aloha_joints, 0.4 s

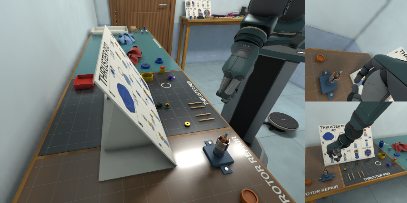R joints 4 30 112 -3 0, 639 -24 145, 7 0 -100, 100 -7 7, 0, tips 17 36 106, 19 57 107, 7 44 70. Torso joints 660. Base. Camera 1003 28 370, -63 -50 -59, -63 77 2
[0.067, 0.519, 1.949, -0.044, 0.000, 0.00, 0.017, 0.036, 0.106, 0.019, 0.057, 0.107, 0.007, 0.044, 0.070, 0.660, 0.000, 0.000, 0.000]

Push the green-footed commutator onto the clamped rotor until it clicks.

[0.211, 0.574, 1.981, -0.130, 0.003, 0.15, 0.017, 0.026, 0.106, 0.017, 0.068, 0.108, 0.007, 0.043, 0.074, 0.660, 0.000, 0.000, 0.000]
